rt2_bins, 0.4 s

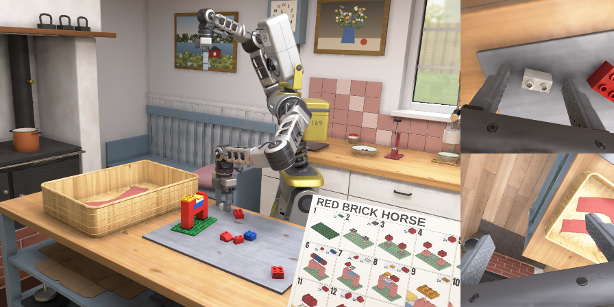R 399 -63 536, 0 0 -100, 0 100 0, 110. L 320 258 27, 0 0 -100, -48 88 0, 64. Base. Camera 393 1793 618, -6 -97 -24, -100 5 3

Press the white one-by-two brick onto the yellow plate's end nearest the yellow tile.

0 128 128 128 128 128 128 0 128 128 128 128 128 128 229 128 128 128
